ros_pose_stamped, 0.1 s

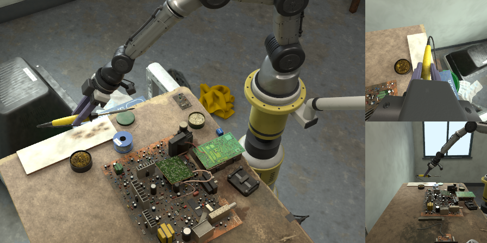R 532 -194 100, 57 -18 -80, -30 -95 0, 22. Camera 762 723 1177, -34 -54 -77, -86 50 3
pose: {position: {x: 0.5316, y: -0.1935, z: 0.0998}, orientation: {x: 0.939, y: -0.143, z: 0.309, w: 0.048}}
gripper: {position: 0.0217}

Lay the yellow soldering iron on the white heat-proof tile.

pose: {position: {x: 0.5656, y: -0.1923, z: 0.0996}, orientation: {x: 0.945, y: -0.084, z: 0.315, w: 0.026}}
gripper: {position: 0.0003}
